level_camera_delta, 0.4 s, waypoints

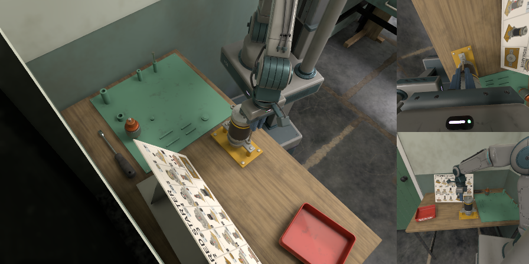R 179 728 464, 0 100 0, -90 0 -45, 9. Camera 910, 1 86 52, 100 -1 0

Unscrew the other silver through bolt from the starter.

R503500504500409500491
